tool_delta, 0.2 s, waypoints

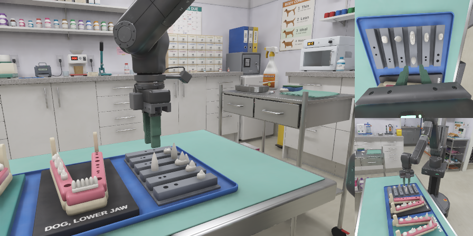R -62 164 529, 0 100 -1, 48 0 -87, 28. Base. Camera 269, 0 21 98, 100 2 0

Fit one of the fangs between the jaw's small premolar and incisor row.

R503500512500501504500 B500500500
